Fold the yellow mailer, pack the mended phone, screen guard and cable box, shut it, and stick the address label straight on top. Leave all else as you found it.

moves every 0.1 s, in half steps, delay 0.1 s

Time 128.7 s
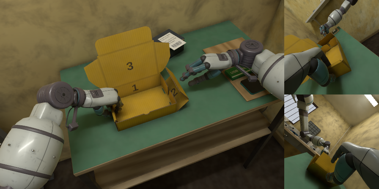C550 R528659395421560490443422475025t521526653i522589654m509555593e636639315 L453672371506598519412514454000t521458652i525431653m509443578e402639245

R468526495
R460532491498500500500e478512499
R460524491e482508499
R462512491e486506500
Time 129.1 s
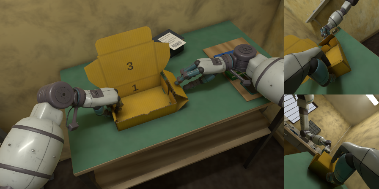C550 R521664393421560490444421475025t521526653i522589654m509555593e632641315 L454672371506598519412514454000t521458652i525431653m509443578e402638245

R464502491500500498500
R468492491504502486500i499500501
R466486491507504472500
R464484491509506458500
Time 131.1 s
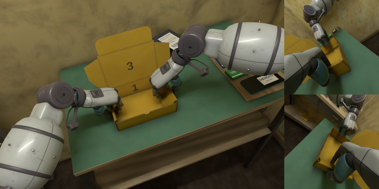C550 R507669389510598516402513483012t522536652i523582654m509555587e626605340 L454672371506598520412514454000t521458652i525431653m509443578e403638245

R504506504500504502500t500508499i501490498m500500499
R506508504500506500500t500508498i501491498
R508508504500508500500t501509498i501491498m500500499
R506506504t501509498i501490498m500500499
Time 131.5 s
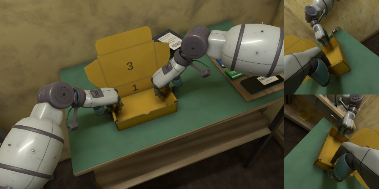C550 R508669389510598515401512488003t522542651i524576653m509555586e628605339 L454672371506598520412514454000t521458652i525431653m509443578e403638245

Rt501508498i501490497m500500499
R502502502500502500500t501508498i502489497m500500499
R502502502500502502500t501510497i502487496m500500499
R504502502498498512500t502511497i502487496m500500499
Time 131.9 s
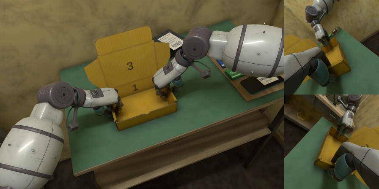C550 R508669389509598515401511489000t522544651i524574653m509555585e629606338 L454672371506598520412514454000t521458652i525431653m509443578e403638245

R504500502495496522500t502512497i502486496m500500499
R506500502495496528500t502512497i502486496m500500499
R506498502497496530500t502513496i502487495m500500499
R504498504497496530500t502515495i503484494m500500499
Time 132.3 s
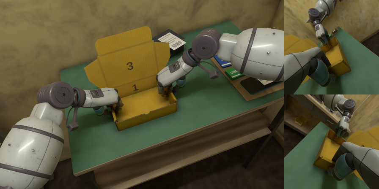C550 R509669389491599513401493486000t522547651i524571653m509555584e635611334 L454672371506598520412514454000t521458652i525431653m509443578e402638245

R504498504497498526500t502515495i503483493m500500499
R502500504498500512500t502516495i503482493m500500499
R498500502500500498500t503516494i503481492m500500499 Lt502491497
R496498502500500494500t503517494i504479492m500500499
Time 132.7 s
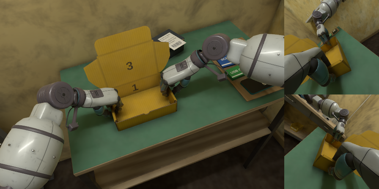C550 R509668390482598511402484485000t522548651i524572653m509555583e638615331 L453672371506598519412514454000t521458652i525431653m509443578e402638245

R496500502500500496500t503518493i504478491m500501499
hold
Rt503521493i503476490m500500499
Rt503522492i504476489m500500499
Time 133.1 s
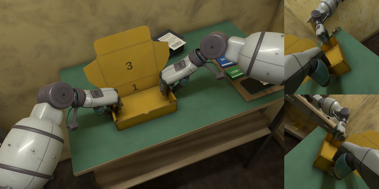C550 R509668390484598512402486485000t522548651i524571653m509555582e637614332 L453672371506598520412514454000t521458652i525432653m509443577e403638245

R498508502e502496502
R498516502t504523490i505474488m500500499
R498522502t505524490i505473488m500500499
R498522500
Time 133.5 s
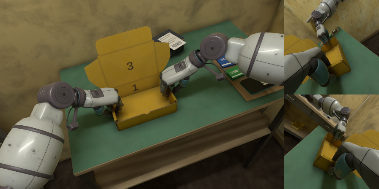C550 R509669390484598512402485485000t523548651i525571654m509555581e638614332 L454672371506598520412514454000t521458652i525432653m509443578e403639245

R498528500t505525489i505472486m500500499
R498534502
R498540502t503527489i505472487m500501499
R498544500t502520492i504479491
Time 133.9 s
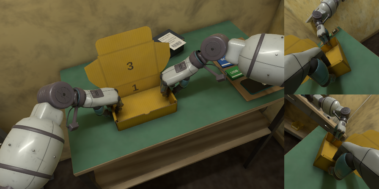C550 R509670390483598512402485485000t522548651i525571653m509555580e637614331 L454672371506598519412514454000t521458652i525431653m509443578e403638245

R498546500t501507498i501493498m500499500
R498546500t501500500i499501500m500499501
R498548500t502500500i499501500
R500548500t502501499i499502500
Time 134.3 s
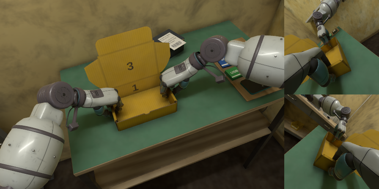C550 R509671390482598513402484485000t521544652i525571653m509557576e637615331 L454672371506598519412514454000t521458652i525431653m509443578e403639245

R502550500i499502500m500500503
Rt501500499i499504500
R504548500t502500499 Lt503491498
R504546500m500499504
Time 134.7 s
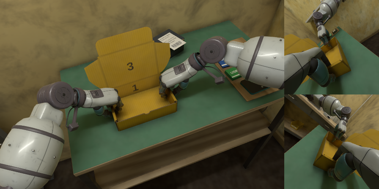C550 R508671390482597513402484485003t521542651i524575653m509557576e637616331 L454672371506598519412514454000t521458652i525431653m509443578e403639245

R504536500m500499505
R504526500t502501500
R504524500m500499506
Rm500498507
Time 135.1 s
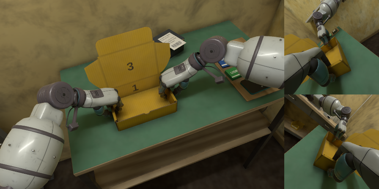C550 R509671390483598513402485485004t523542651i524576653m509557577e637616331 L454672371506598519412514454000t521457652i525431653m509443578e403639245

hold
Rt499500500m499498507
R500526500t499496501i500503501m499499508 L500516502t502493498
R500516502t499490502i499508501m499499510 L496510508t501498500i500501500m500500501
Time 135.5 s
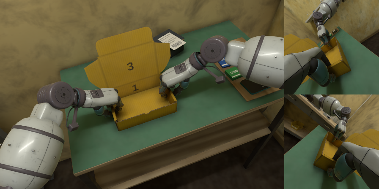C550 R509671390482598513402484485003t523542651i524576653m509554580e638616331 L454672371506598519412514454000t521458652i525431653m509443578e403639245

R500504500t499488502i499510501m499500517 L494504512500504498500t500501500i500499500
R498496502m499501516 L494500512
R496490502m499502514 L496496508t499501500i500499500
R498486500t500498500i499501500m500505512e500484506 L500492502i500498500
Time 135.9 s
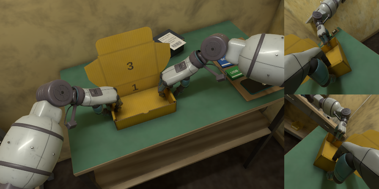C550 R509669390483598512402485485019t521531653i523586655m508553596e638614331 L453671373507598519412515456004t521461653i525429653m509443579e403638246

R500478498m500504510 L500488498t500502500i499497500
R502466498t500497500i499502500m500501503 L500486498t500506500i498491501m500500502
R500454498m500499496 L500484498t501502500i499494501
R502434500t500495500i499505500m500498493 L500472500t501504500i499492501m500503505
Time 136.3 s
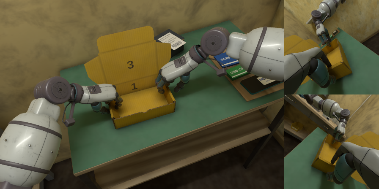C550 R509661390483598512402485485023t521529653i522587655m508556603e639610333 L453667372507598520412515456013t520466653i523421654m509443581e402637247

R508420498498506498500t500498500i500502500e514458510 L500452500t501502500i499494500m500501505
R532424493492520494500t500496500i499504500m500499497e536448503 L500428498498500500500t501506500i499490500m500504506
R558442488486536488500t500497500m500499497 L494410496t501504500i500497500m500501505
R571470484482544485500i499503500m500499497 L470408487494508498500t500505500i499497500m500500506
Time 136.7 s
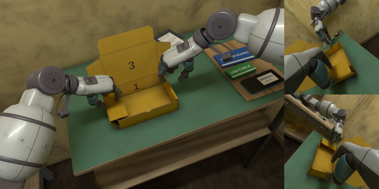C550 R515646388490599509401490500028t521525653i522591655m508554597e646601333 L452653372507598519412515455020t522470653i523413654m509447587e399632250

R569486486484542487500i500502500m500499497 L441410482490514494500t500505500i499497500m500499505
R558498490486536488500m500500498 L421426479488518492500t500506500i499494500m500500503
R544498493488530490500m500500498 L417442477486520492500m500500502
R526498495492518494500 L427456480488518492500
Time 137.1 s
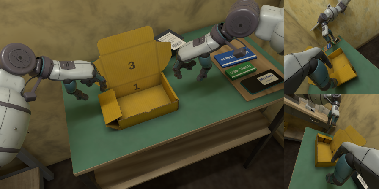C550 R528643386499600501404499527030t521524653i522593655m508554594e655596330 L439636368513599511408516465028t522476653i522408654m509446592e394623253

L441464484490514494500
L464482489492508498500
L486496496
hold
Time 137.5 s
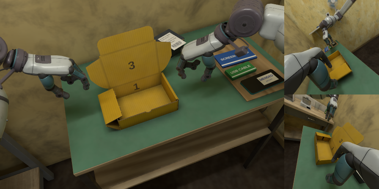C550 R530643385500600500405500530030t521523653i522593655m508554593e656595329 L430631365517598506406518470030t522477653i522407654m509446593e393619255

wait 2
L500502500
L500500498
R500504498 L500500496e494494494
hold
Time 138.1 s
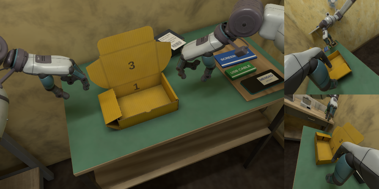C550 R530643385500600500404500530030t521523653i522593655m508554593e656595329 L431631365516599505406517470030t522477653i522407654m509446593e392618254

hold
R500500500
hold
Li500499500
Lt500505501i500493501m499499505
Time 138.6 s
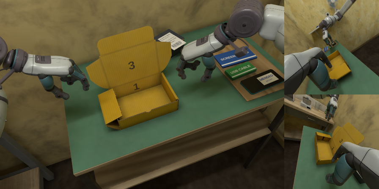C550 R530643385500600500404500530030t521523653i522593655m508554593e656595329 L431631365516599505406517470030t522477653i522407654m509446593e392618254

Lt499517502i501485502m498495527
Lt500524502i504472501m497468553
Lt501526500i507472499m498439555
Lt500522497i505483498m499430534
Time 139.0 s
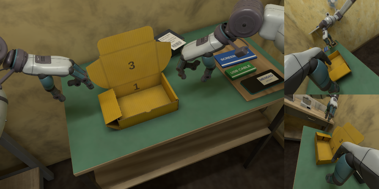C550 R530643385500600500404500530030t521523653i522593655m508554593e656595329 L431631364516599505406517470081t521500655i525379656m507419645e392618254

Lt500514497i505491498
Li502496499m500478499
hold
hold
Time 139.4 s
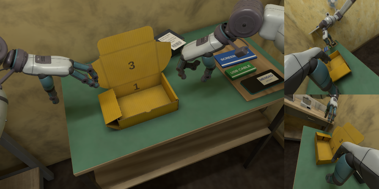C550 R530643385500600500404500530030t521523653i522593655m508554593e656595329 L431631364516599505406517470119t522514652i530371654m506370654e392618254

Rt500497501i500503501m500500502
Rt500488502i501513502m500501516
Rt500476502i502521502m498521544
Rt501474500i507529499m497560557
Rt501475497i507524497m498571543
